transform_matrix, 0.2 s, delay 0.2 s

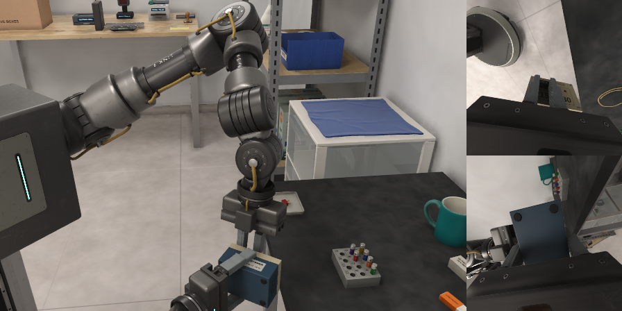R 506 272 112, 10 100 -1, 0 -1 -100, 70. L 484 305 114, 2 -15 -99, 98 19 -1, 19. Camera 858 -209 665, -56 69 -46, 78 63 0
right matrix: 0.995 -0.001 0.099 0.506 -0.099 -0.007 0.995 0.272 -0.001 -1.000 -0.007 0.112; gripper: 0.070
left matrix: -0.187 0.982 0.021 0.484 0.970 0.188 -0.154 0.305 -0.156 -0.009 -0.988 0.114; gripper: 0.019

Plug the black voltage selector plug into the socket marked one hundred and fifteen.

right matrix: 0.995 0.001 0.097 0.505 -0.097 -0.003 0.995 0.270 0.001 -1.000 -0.003 0.114; gripper: 0.060
left matrix: -0.187 0.982 0.023 0.484 0.970 0.188 -0.153 0.303 -0.154 -0.006 -0.988 0.115; gripper: 0.074
